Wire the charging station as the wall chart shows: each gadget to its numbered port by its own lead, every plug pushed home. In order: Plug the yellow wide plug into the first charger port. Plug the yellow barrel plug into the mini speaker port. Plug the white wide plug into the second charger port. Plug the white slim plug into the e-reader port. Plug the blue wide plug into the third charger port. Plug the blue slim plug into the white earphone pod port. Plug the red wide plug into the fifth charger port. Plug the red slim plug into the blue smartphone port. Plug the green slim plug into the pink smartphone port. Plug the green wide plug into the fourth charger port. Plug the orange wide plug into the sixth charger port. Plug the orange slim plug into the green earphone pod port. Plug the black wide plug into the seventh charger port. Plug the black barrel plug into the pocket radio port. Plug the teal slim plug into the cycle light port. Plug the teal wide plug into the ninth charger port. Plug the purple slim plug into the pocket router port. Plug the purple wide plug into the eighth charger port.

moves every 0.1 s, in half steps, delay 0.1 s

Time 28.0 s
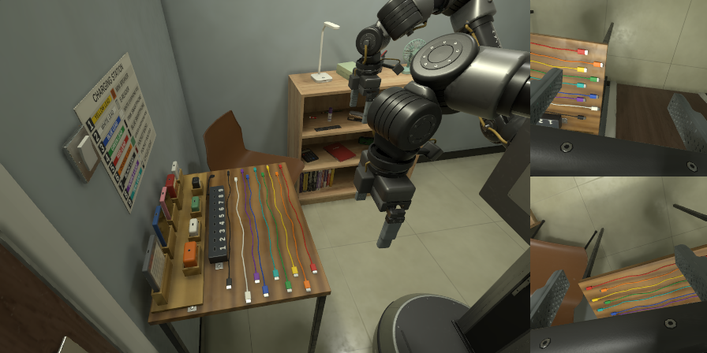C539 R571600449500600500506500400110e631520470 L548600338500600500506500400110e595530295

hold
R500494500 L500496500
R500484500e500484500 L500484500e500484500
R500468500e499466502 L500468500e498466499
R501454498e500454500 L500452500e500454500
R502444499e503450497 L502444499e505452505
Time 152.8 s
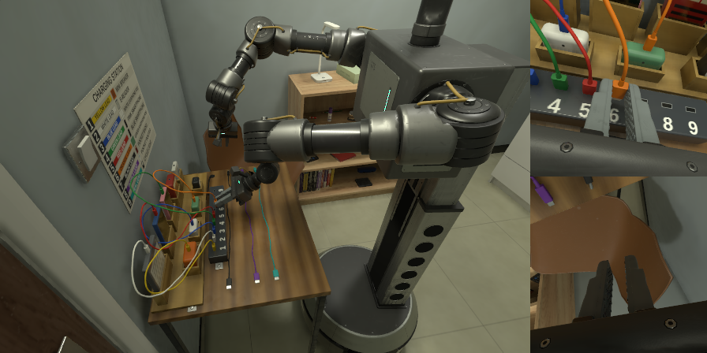C539 R450650491487589544401491490015e494551495 L449663416415551488486500599015e497582383

R491512539510500488500
R498506516
R501500504
L500498500
hold
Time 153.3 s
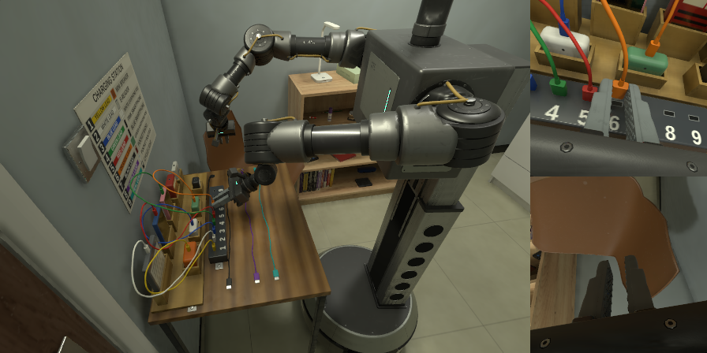C539 R449652499494587549401500489015e493556492 L448663415414550488485499599015e497583383

hold
L500500500
L501504502
L501508504e503514497
L498512506e505520495
L499512504e506522493
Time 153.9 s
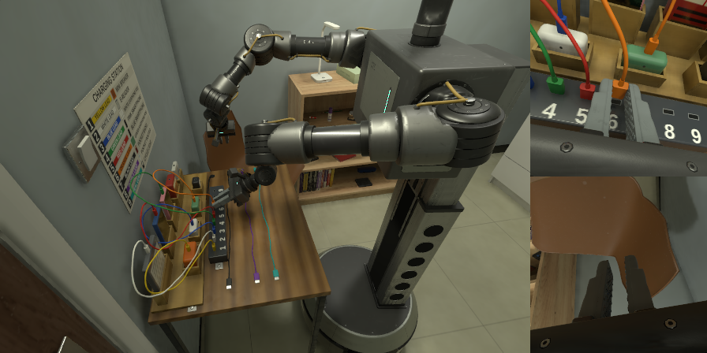C539 R449652499494587549401500489015e493556492 L448664416414550487485499599015e497584383

L499512502500500500500e503520490
L500510500e503518490
L500512500e502514492
L500512500e503516490
L500512500e505516491
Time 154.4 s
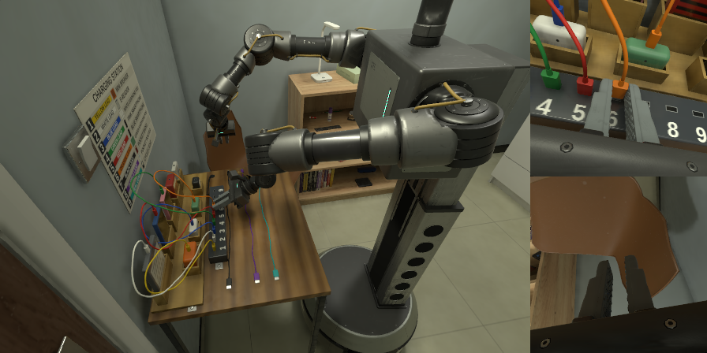C539 R449652499494587549401500489015e493556492 L448667417414550487485500599015e498589381

L500516500e503516490
L500518500e503516490
L500520500e503516490
L500524500e504514493
L500522500e506514493
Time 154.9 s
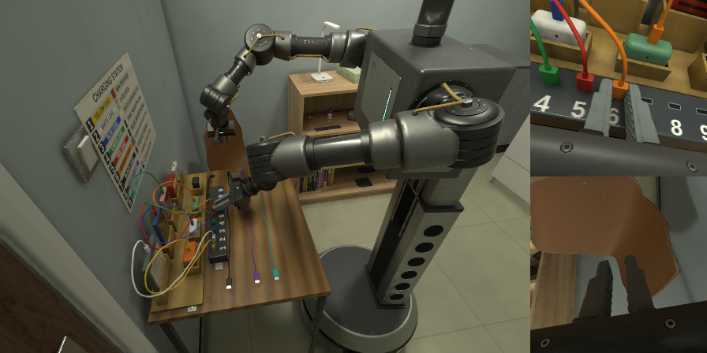C539 R449652499494587549401499489015e493556492 L448669417414549487485500599015e498592379

L500502500501500498500e498496499
hold
hold
hold
hold
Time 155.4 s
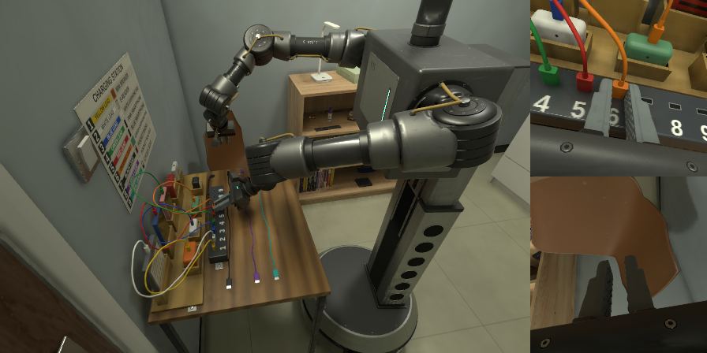C539 R449652499494587549401500489015e493556492 L448669417414549487485500599015e498593378

hold
L502502501499500498510
L502502501501500498507
L502502501501500498500
hold
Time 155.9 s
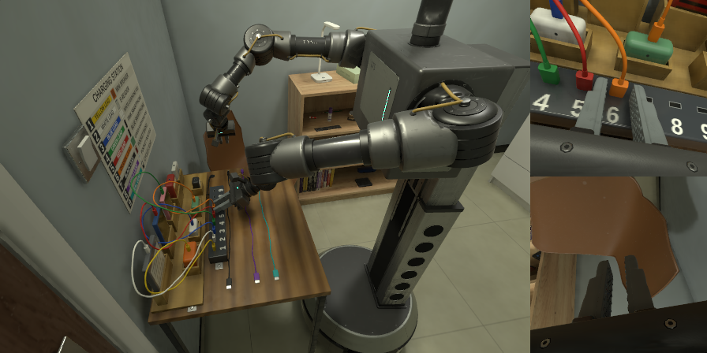C539 R449652499494587549401500489015e493556492 L448669417414550487485500599025e498593378

L506494502501504496500
L518486503501514490500
L534472503500522485500
L551458502499526483500
L555456497491526481500
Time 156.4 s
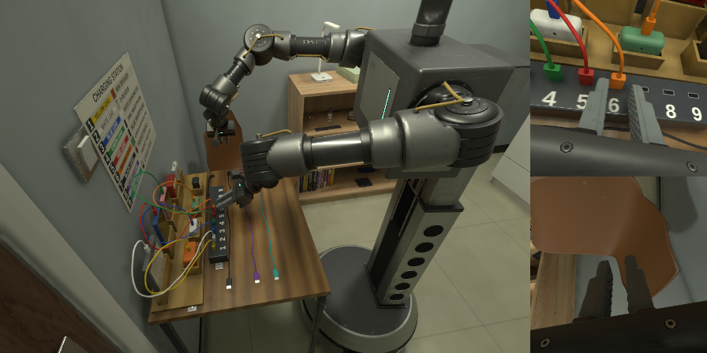C539 R449652499494587549401500489015e493556492 L451666417417555494493500600022e496588374

L542466476473526476500e481426484
L527478456458526472500e487398509
L516484442450524472500e491406510
L513488439450524472500e497436497
L512488433448524471500e497450487
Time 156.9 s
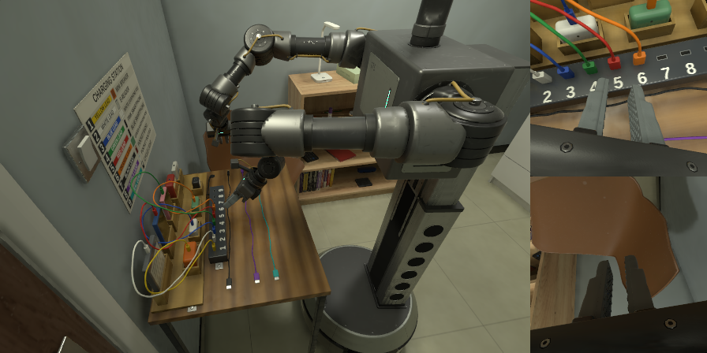C539 R449652499494587549401500489015e493556492 L461658409431572494521528594022e492569370

R501500498 L513488431450526470500e500442492
L512486433453526466500e502438494
L517492432454526462500e501456488
L515488431457528461500e501464482
L515488430459528460500e500474477
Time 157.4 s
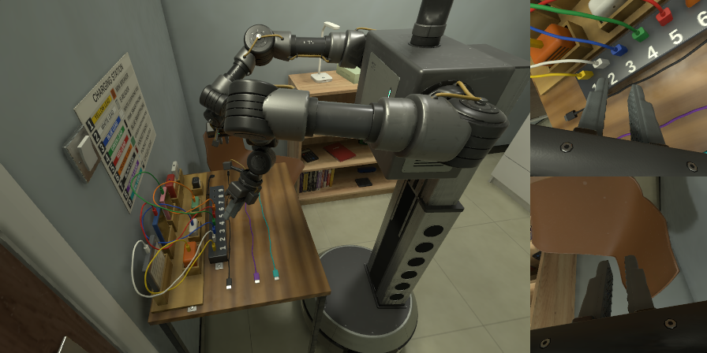C539 R449652499494587549401500489015e493556492 L465656393448583477550551570022e492555368

L517490426462528458500e501478475
L518492426465528455500e501480475
L517494426470528452500e501484475
R502502492 L514496427474528451500
R504510470 L511502424477528448500
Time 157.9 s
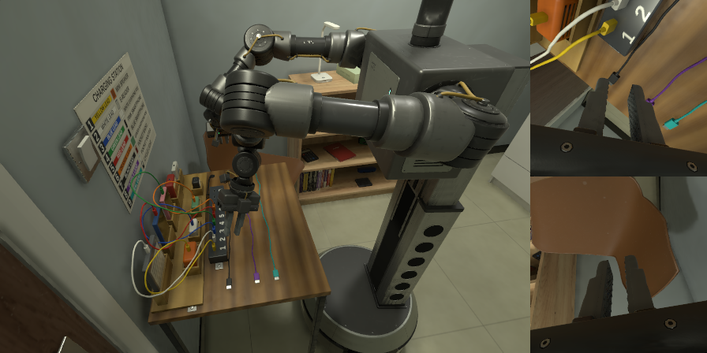C539 R449652499494587549401500489015e493556492 L469654374473587459583542536022e492549361

R508520440 L503512422481526447500
R512530412 L490528416489524449500
R514544406 L480546424495518457500
R510564426 L480568451499512475500
R506578456 L489576480501506490500e495576496
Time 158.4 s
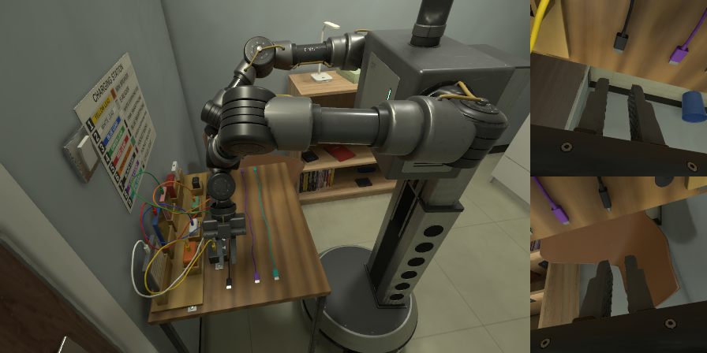C539 R451659483494587549401500489015e493562480 L468659354502587451599504513022e491554355

R504572485 L497566497
R503550497 L499546502
R501524498 L501522502
R500506500 L502506501
hold
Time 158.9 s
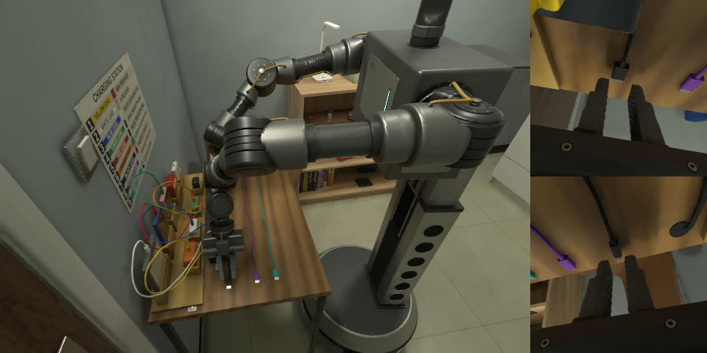C539 R452674477494587549401500489015e494575471 L467673351505587451599500510022e491568356

hold
hold
hold
L499500502
hold
hold
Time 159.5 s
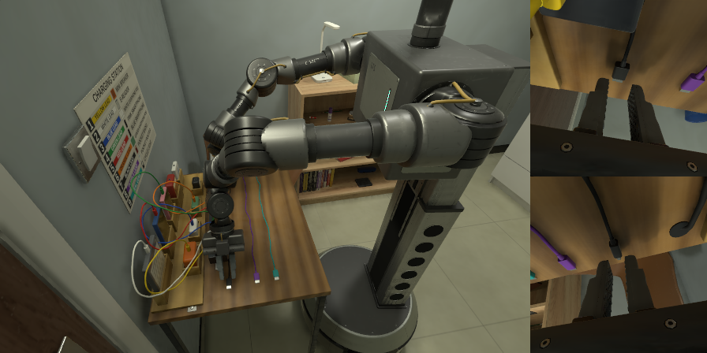C539 R452673477494587549401500489015e494575471 L467673351505587451599500510022e491568356

hold
R500512500 L500512500
R500524500 L498524499
R500530500 L498528499
R498524499 L500524500e501528502
R501516498e504522493 L502516501e501524496
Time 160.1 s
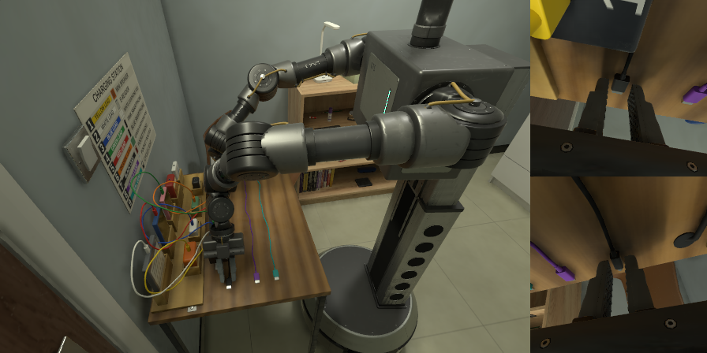C539 R452678477494587549401500489015e495579470 L466678351505587451599500510022e491571357

R500510500e504520501 L502510499e500520494
Le500512494
hold
hold
R500504500500500500485 L498504499498500499478
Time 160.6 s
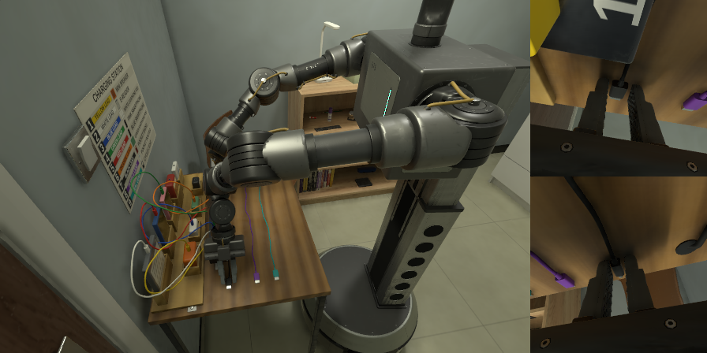C539 R452679477494587549401500489015e496582470 L467679351505587451599500510022e491575356

hold
L500504500500500500500
hold
R498504501
hold
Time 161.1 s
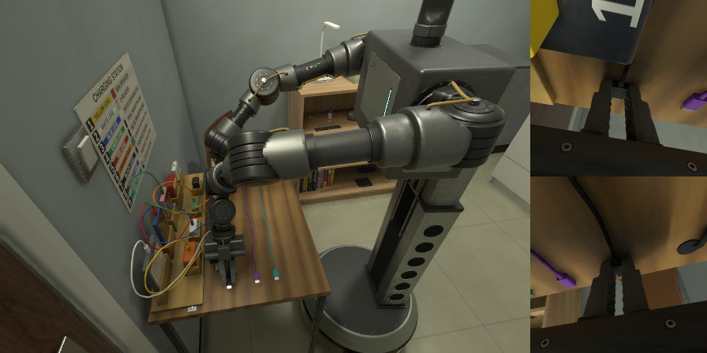C539 R452679477494587549401500489009e496582469 L467679351505587450599500510015e491575356

hold
hold
R498482501 L498478499
R498454501 L498450499
R498420501 L498416501502498501500
R501400498498502501500 L499396502503496503500
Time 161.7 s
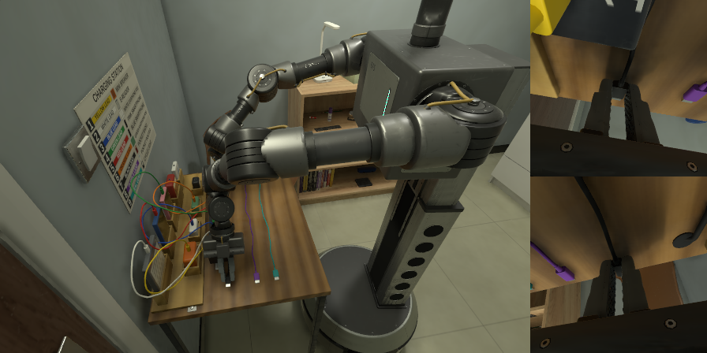C539 R452677477494587549401499489009e495578472 L466677351505587450600500510015e491571354

R494390492490510507500 L493386504509488513500
R485394487479520515500e496396551 L486390506517478521500
R474408480469528522500 L476402512524470532500
R470424475461532527500 L471418515529464537500
R466434472458536530500 L469426516532462540500
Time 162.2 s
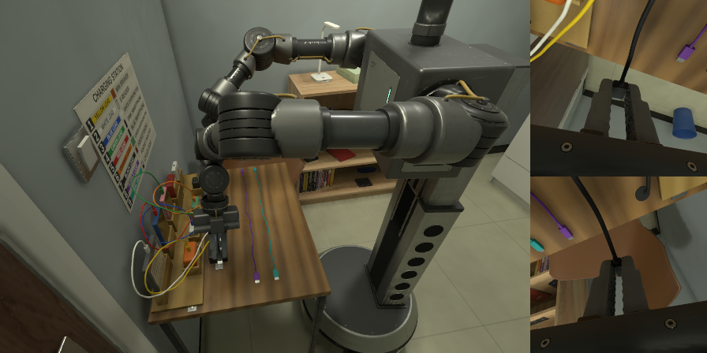C539 R449652475491591541400491498009e493554484 L464650353499591459597510521015e493548341

R464434473458536532500 L467426516534462543500
R464436473458536532500 L467426516534462543500
R462434471458536532500 L467426514532462542500
R462440471458536532500 L467428514532462540500e530472450
R459446468458536532500 L467434516532462540500e529476456
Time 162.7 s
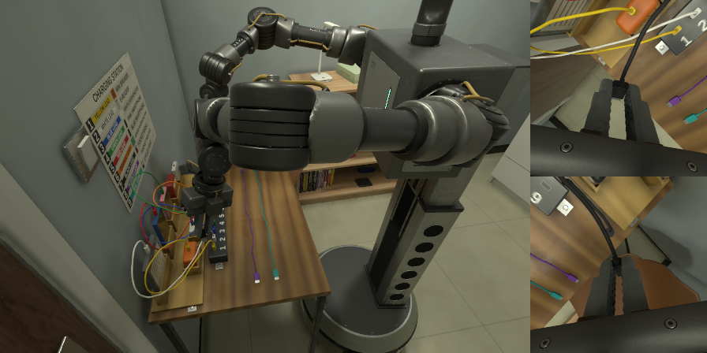C539 R439632467471595509414470540009e496545504 L455628357471594483572533561015e501537321

R456456463458536532500 L471444523532462542500
R452468456460536532500 L473456530532462542500
R448484448460536532500 L475472537532462542500
R446498441458534532500 L478486544532462542500
R442510434458534532500 L482498549532464542500
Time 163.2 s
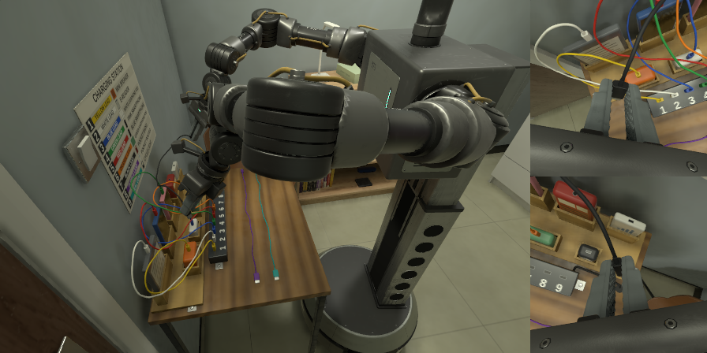C539 R428622456445583490442471576009e498548514 L447615363442581494533530589015e505535315

R438522431460536532500 L486502550531466540500
R437528427459536534500 L491506541524472532500e471502573
R441532428460534532500 L492504527517480521500e480486573
R455542444468528526500 L496500513509488511500e490488543
R471554461478520519500 Le497494518
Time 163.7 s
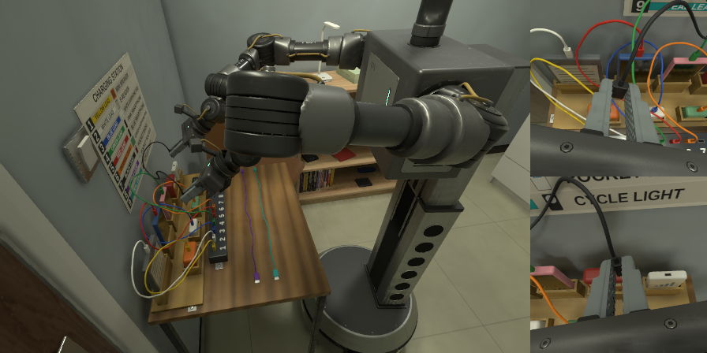C539 R414626440422561485473489596009e494566505 L444615374422562493502514599015e498537329

R487558478
R496550491498502506500
R500530500
hold
R502502501
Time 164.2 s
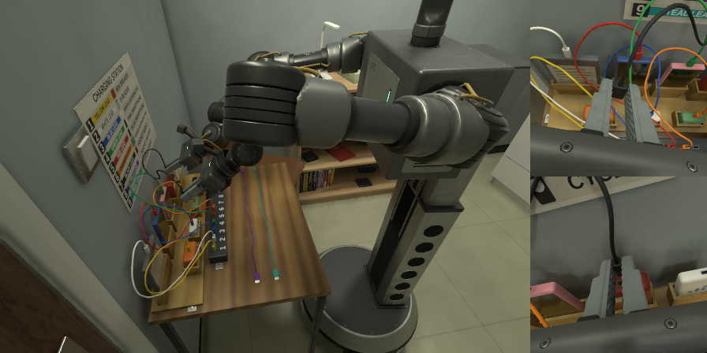C539 R408639434414549487485500599009e494578498 L444615375421560492498511599015e498536331

hold
hold
hold
L501502498
hold
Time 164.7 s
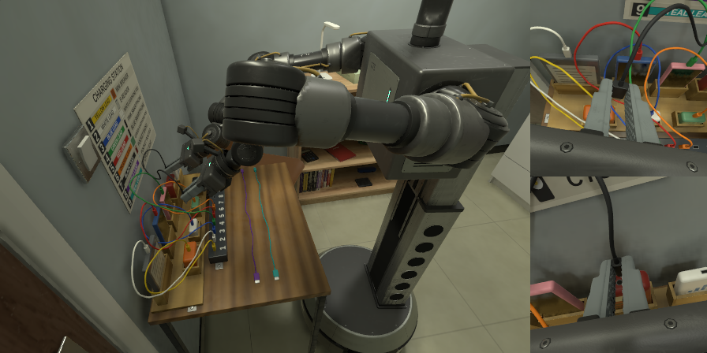C539 R408639434414550487485500599009e494578498 L444615375421560492498511599015e498536331

hold
hold
R501502498
R501506496
R502508494
R502508494
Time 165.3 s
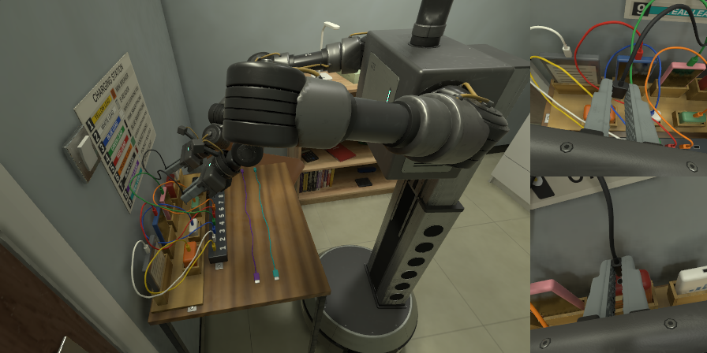C539 R408640433414550487485500599009e494578497 L444615374421560492498511599015e498536331

R502508494
R501510496
R500510500
R500510500
R500510500
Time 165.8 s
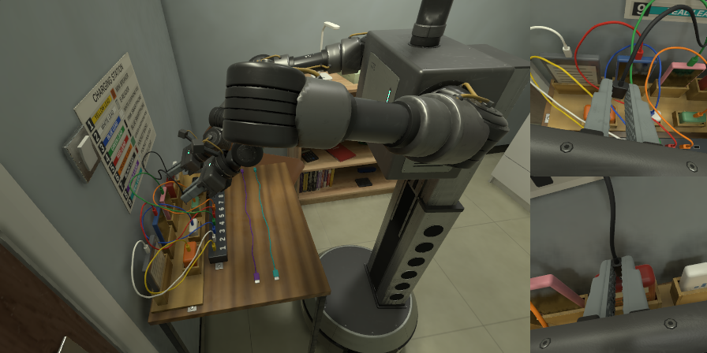C539 R408642432414550487485500599009e494580496 L444615374421560492498511599015e498536331

R500512500
R500514500
R500518500
R500520500
R500522500
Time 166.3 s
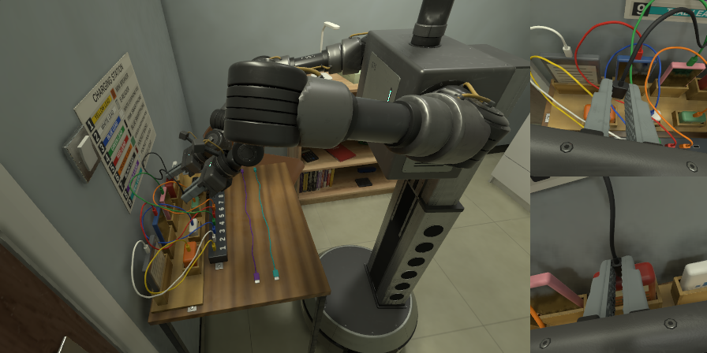C539 R408643432413548487485500599009e494581495 L444615374421560492498511599015e498536331

R500526500
R500530500
R498528499
R498504499500500500500
R498504499501498496500
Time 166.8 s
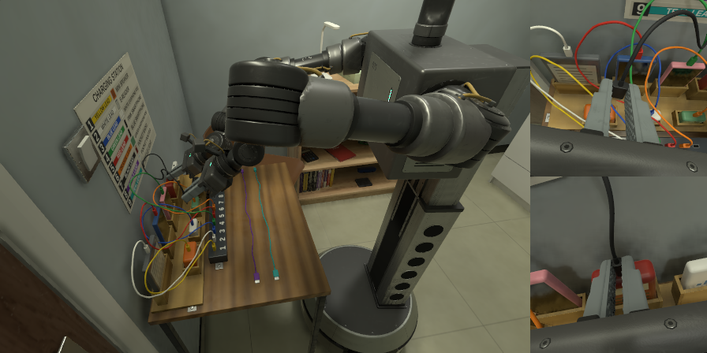C539 R409645432413547487486500599009e495582495 L444615374421560492498511599015e498536331

hold
hold
hold
R500504500
R500504500501500498510
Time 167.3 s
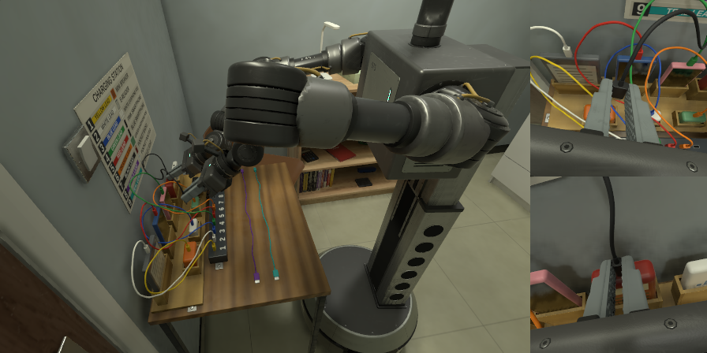C539 R408645432414548487485500599009e495582495 L444615374421560492498511599015e498536331

R500504500501500496507
hold
hold
R502498501
R514486502
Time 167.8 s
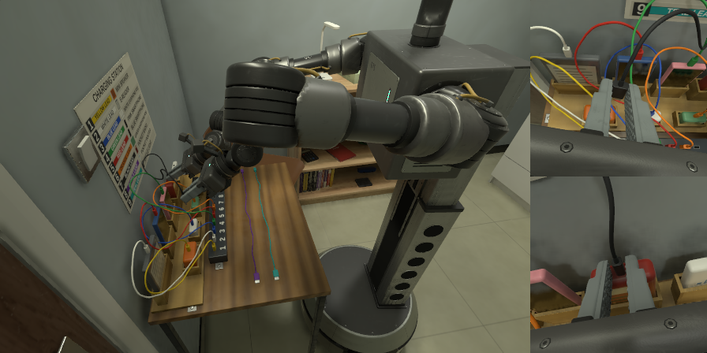C539 R408645432414550487485500599016e494582495 L444615374421560492498511599015e498536331

R529472506
R546466513509492496500
R558470522524482490500 L502502501
R558480531535474485500 L510516507502502501500
R553492533543470481500 L522536517506504500500
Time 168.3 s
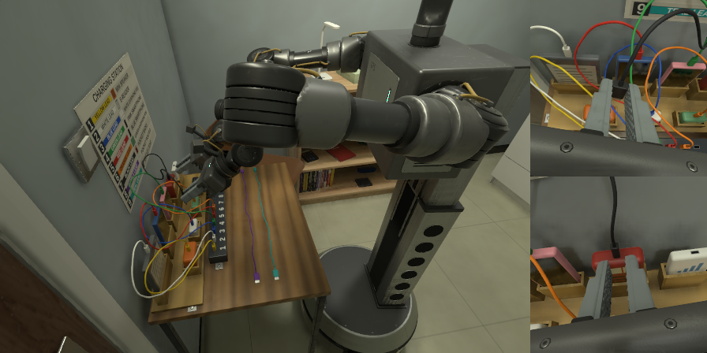C539 R419639435418555485476490597016e495576503 L444616374421560492498511599015e498536331

R549500539548466478500 L534562526508506500500
R550500543550464477500 L544584535511506499500
R552500552549466474500 L548592551513506499500
R556500561547466474500 L544588564510506501500e477572566
R559502570547466474500 L536580579506504500500e478570594
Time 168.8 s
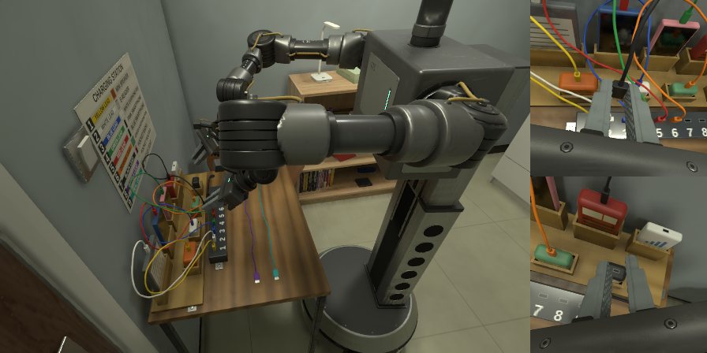C539 R430638445432572489448463577016e495562508 L452632382421561500502503600015e494549336

R560502577547466472500 L527572590504502499500e484564610
R562504582548468470500e508450508 L521566597e496548628
R563504588546468469500e507456510 L516560598e505540630
R567506595545468467500e509462513 L505556601501496504500e515552627
R570510600545470465500 L489552599500490508500
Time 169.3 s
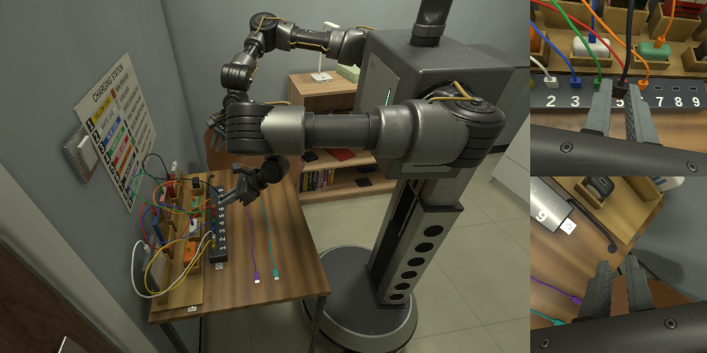C539 R447639467455589507418455536016e497550512 L459652408421561503504500600015e491564365

R567512602543472464500 L468544585499484510500e529574589
R567516604541474464500 L452538568500480515500e532578571
R567522604539476463500 L447530535500480515500e526570540
R566528599537478465500e501490496 L450520507499482512500e518554517
R561534594532480467500e498496491 L467508493500488508500e508530502
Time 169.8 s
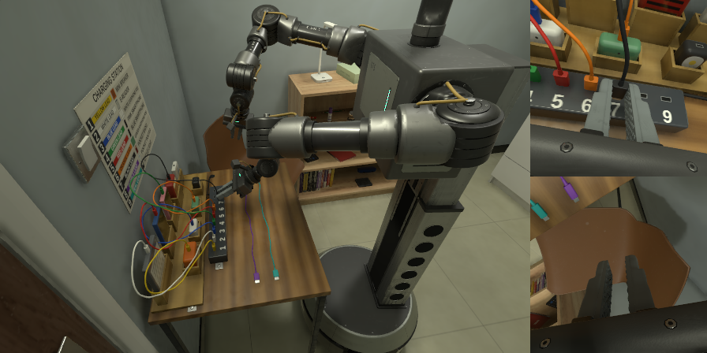C539 R465643493478592532403477501016e499545516 L450663425415552490488500599015e498582387

R557538586529482469500 Le502510499
R547538569523486475500
R534532551517490484500
R519518528509496490500 L498500499
hold
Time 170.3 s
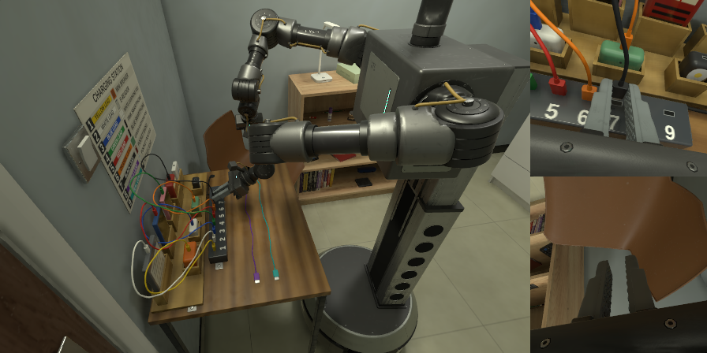C539 R476652511492587549401499485016e498548516 L447663424414550487485500599015e499586388

hold
hold
hold
L499504502
L499508504e502514494
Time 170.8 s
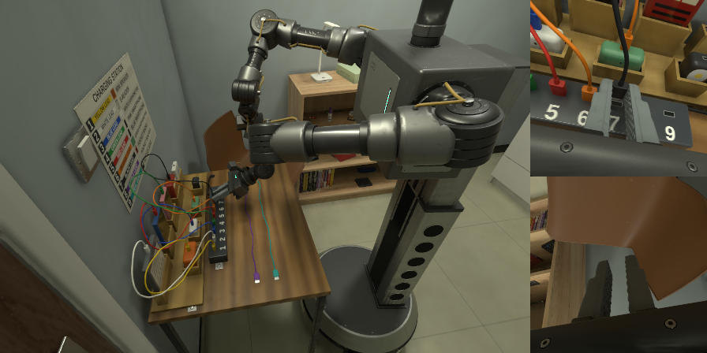C539 R477652512493587549401500486016e498549516 L447663424414550487485500599015e499586388

L501510504e502518492
L501512502e502518492
L499510504e502514494
L499512502e502516492
L500512500e502514492
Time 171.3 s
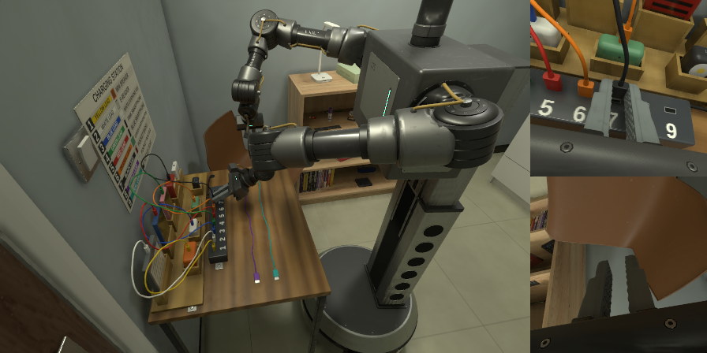C539 R477652512493587549401500486016e498549515 L446666425415550487485500599015e500590386

L500510500e502514492
L502512501e502514492
L502516501e501516490
L500520500e503516490
L500522500e502514492
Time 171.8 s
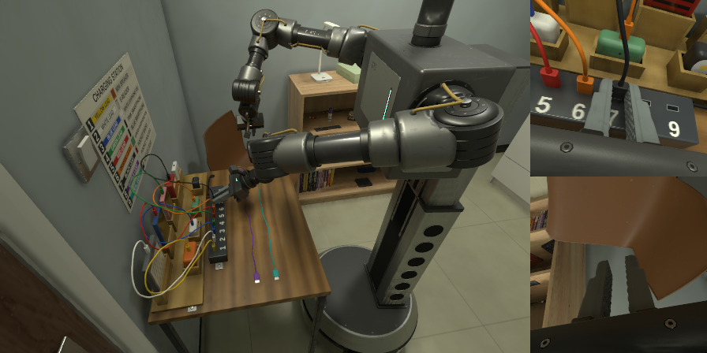C539 R477652511493587549401500486016e498549515 L446668425414549487485500599015e500593384

L501524498e502510494
L501522498
L500502500501500496500
hold
hold
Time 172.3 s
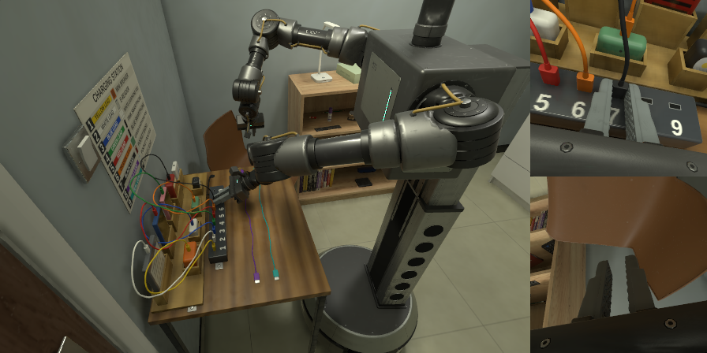C539 R477652512493587549401500486016e498549516 L446669425414549487485499599015e500595384

hold
hold
hold
L500502500499500498510
L502502501499500498507
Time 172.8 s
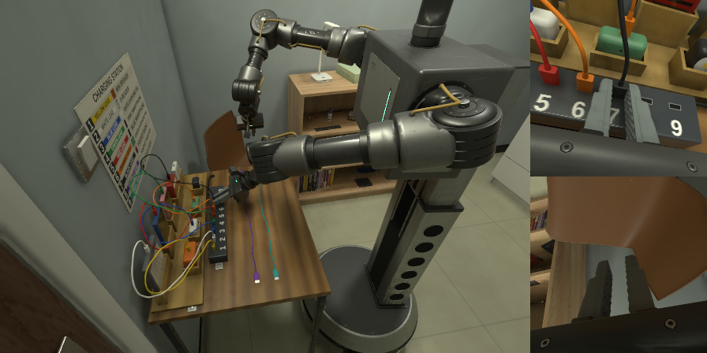C539 R477652512493587549401500486016e498549516 L446669425414550487484500599015e500595383

hold
hold
hold
L500500500
L508494500501506496500
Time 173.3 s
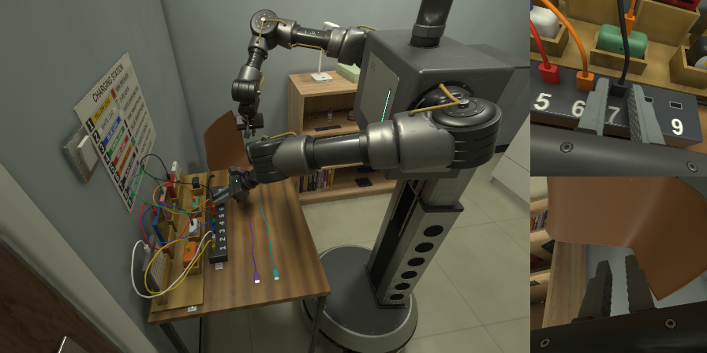C539 R477652512493587549401500486016e498549516 L446669425415550486484500599022e500595383

L524482503503518490500
L541468503500526484500
L557454503497528481500
L560454494488528476500e479438471
L555466474473530472500e478408490
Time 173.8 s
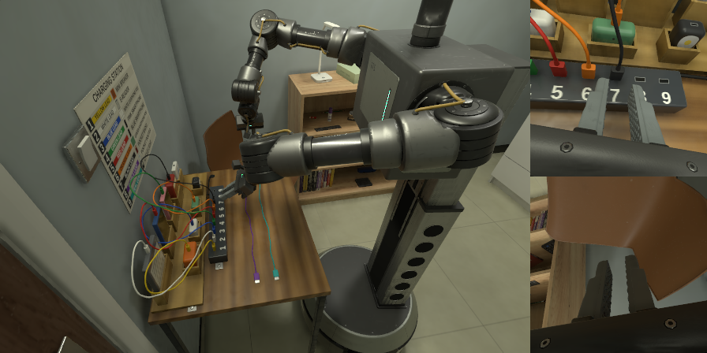C539 R476652511493587549401500486016e498549516 L456662426420560501503502600022e496588375

L544478452459530470500e482388505
L541486441451530466500e491400504
L541488435451530466500e494412498
L543488429452532464500e498420491
L546488426454534462500e499432481
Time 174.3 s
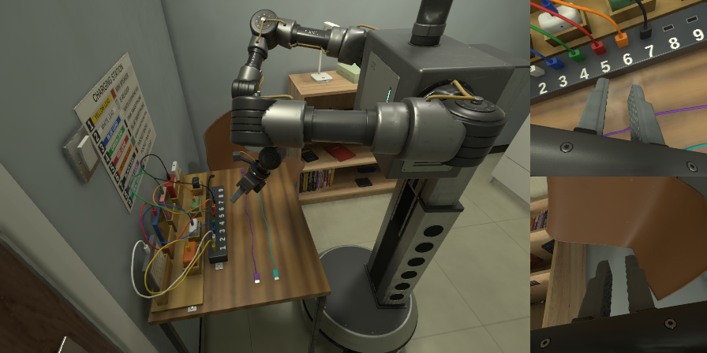C539 R477652512493587549401500486016e498549515 L467657415437578496531529591022e492564374

L546488424457532461500e498450468
L547488422458532457500
L550490418460532456500
R501504488 L553492413463534454500
R505508468 L554494409465534455500
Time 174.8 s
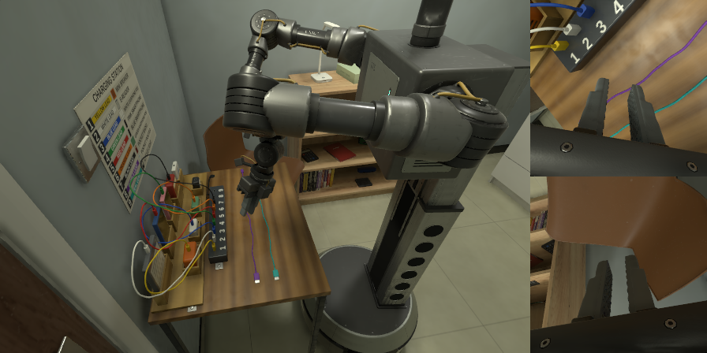C539 R477652512493587549401500486016e498549516 L480654393466591477570540558022e492552366

R510514443 L556498403466534451500
R513518416 L559504400468532450500
R515524402e478520407 L559514398473530449500
R514532396e481522395 L561526394475530447500
R511544414e487536411 L550544410481524457500
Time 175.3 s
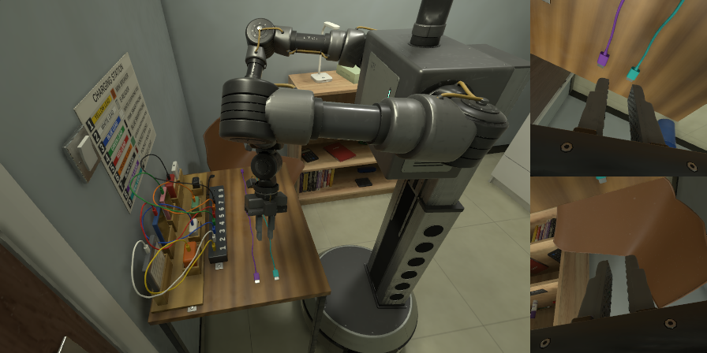C539 R479657493493587549401500486016e494553502 L495656368497591458596515525022e492550356

R509564444e493562444 L531568442489514472500
R503570474e495562465 L513576475494506486500
R502564494 L506568493
R500540500 L502542501
L502518501
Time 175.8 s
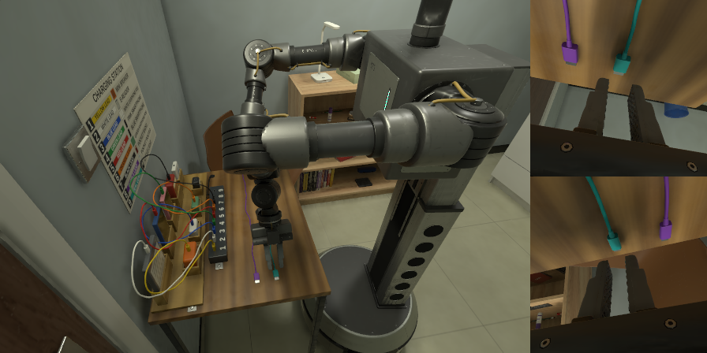C539 R481672483493587549401500486016e492566487 L501672357508586450599499515022e491565353

R501502498 L500504500
hold
hold
hold
hold
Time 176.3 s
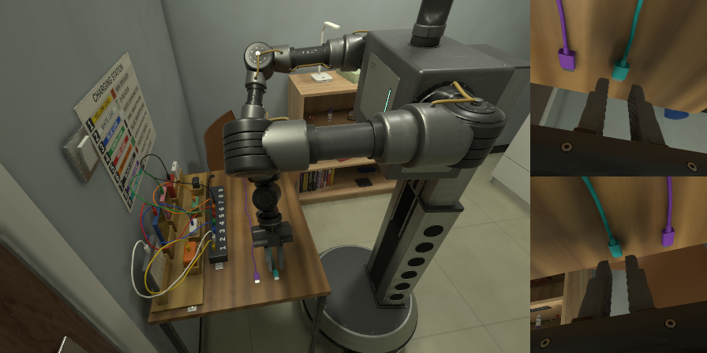C539 R481673482493587549401500486016e492568487 L501673357508587451599499515022e491567353

L499498502
hold
hold
hold
R500512500500498500500 L500512500
R500524500 L500526500
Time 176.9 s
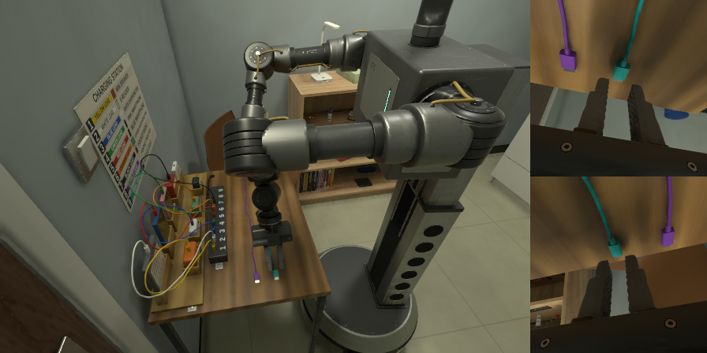C539 R481673482493587549401500486016e492567487 L500673357508587451599499515022e491567354

R502530501 L500530500
R500524500 L500524500
R500516500 L501516498
R500510500 L501510498
hold
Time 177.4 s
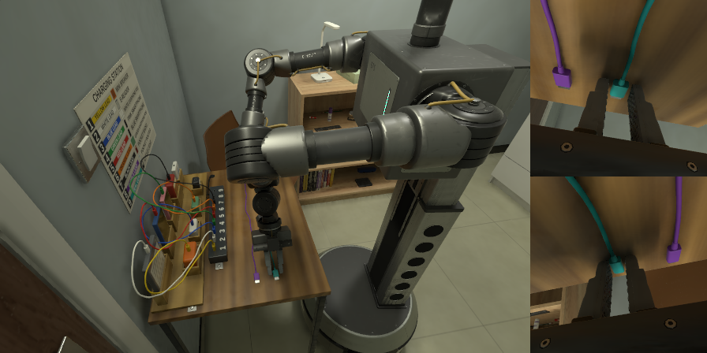C539 R481679483493587549401500485016e493572486 L500679357508587451599499515022e491572355

hold
hold
R500504500500500500484 L500504500500500500478
hold
hold
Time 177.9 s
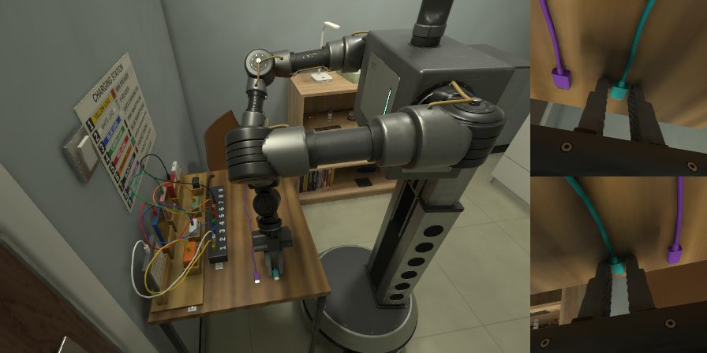C539 R481679482492587549401500485012e493572485 L500679357508586450599500515022e491572355

hold
hold
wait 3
R500480500 L500478500
R500452500 L500450500e497452495
R498418499 L498416499502498501500
